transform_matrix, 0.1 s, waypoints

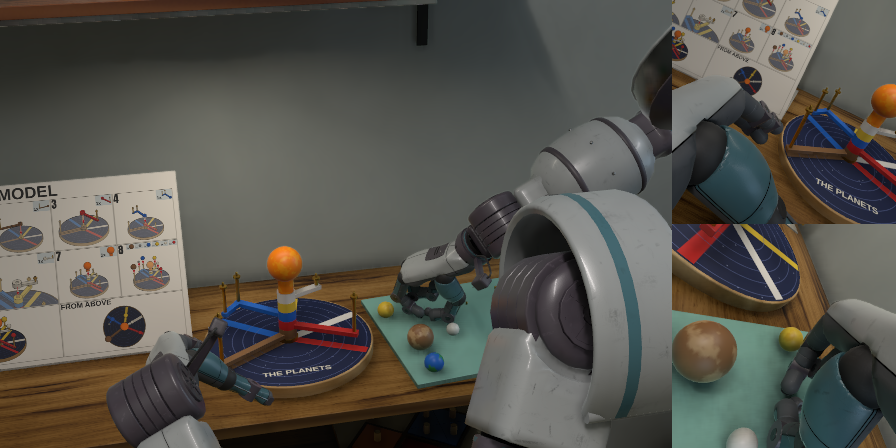R 654 168 11, 24 -9 -97, 60 80 7, 0, tips 25 42 133, 27 70 134, 8 50 80. L 418 533 103, 48 -63 -61, -82 -57 -5, 119, tips 21 14 152, 30 -130 154, 6 -130 155. Base. Camera -573 572 757, 90 -18 -40, -20 -98 -2
right matrix: -0.768 0.596 0.236 0.654 0.594 0.800 -0.090 0.168 -0.242 0.071 -0.968 0.011; gripper: 0.000; thumb: 0.025 0.042 0.133; index: 0.027 0.070 0.134; middle: 0.008 0.050 0.080
left matrix: 0.311 -0.822 0.476 0.418 -0.526 -0.567 -0.634 0.533 0.791 -0.053 -0.609 0.103; gripper: 0.119; thumb: 0.021 0.014 0.152; index: 0.030 -0.130 0.154; middle: 0.006 -0.130 0.155
base: 0.000 0.000 0.000

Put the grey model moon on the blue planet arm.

right matrix: -0.772 0.587 0.243 0.657 0.585 0.806 -0.089 0.164 -0.248 0.073 -0.966 0.011; thumb: 0.024 0.043 0.132; middle: 0.008 0.050 0.081
left matrix: 0.314 -0.823 0.473 0.417 -0.525 -0.566 -0.636 0.533 0.791 -0.049 -0.609 0.102; thumb: 0.021 0.013 0.152; middle: 0.006 -0.130 0.154
